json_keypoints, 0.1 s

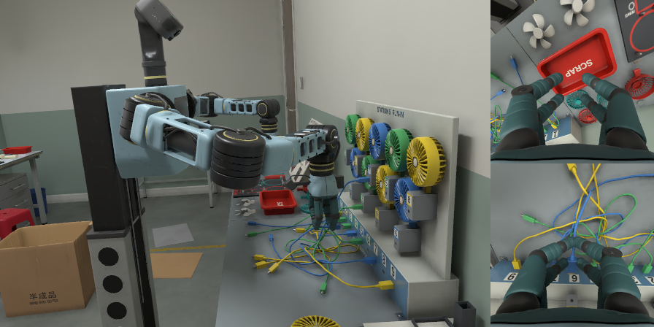R 475 -169 921, 1 1 -100, -6 100 1, 0, tips 19 -2 129, 19 8 130, -19 13 130, -19 -13 130. L 377 320 964, 0 0 -100, 48 88 0, 26, tips 18 21 131, 19 -21 131, -19 -21 131, -19 21 131. Base. Camera 304 -1063 1288, -2 98 -22, 100 0 -7
{"right": {"points": [473.5, -170.0, 1041.0, 475.5, -178.6, 920.9, 474.2, -158.6, 921.1], "thumb": [18.8, -1.9, 129.5], "index": [18.6, 7.8, 130.4], "middle": [-18.6, 12.7, 130.2], "ring": [-18.6, -13.2, 130.1]}, "left": {"points": [377.2, 319.5, 1083.5, 388.4, 339.9, 963.6, 366.4, 299.9, 963.4], "thumb": [18.5, 21.0, 131.4], "index": [18.6, -20.9, 131.1], "middle": [-18.6, -20.7, 131.2], "ring": [-18.6, 20.9, 131.0]}, "base": [0.0, 0.0, 0.000]}

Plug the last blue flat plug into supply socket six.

{"right": {"points": [500.0, -166.8, 1039.4, 504.9, -174.9, 919.3, 503.7, -154.9, 919.6], "thumb": [18.7, 28.4, 105.2], "index": [18.6, -36.1, 90.3], "middle": [-18.6, -31.4, 93.3], "ring": [-18.6, 30.8, 93.3]}, "left": {"points": [377.0, 319.6, 1083.6, 388.2, 339.9, 963.7, 366.3, 300.0, 963.5], "thumb": [18.4, 20.8, 131.3], "index": [18.6, -21.4, 131.4], "middle": [-18.6, -20.6, 131.2]}}
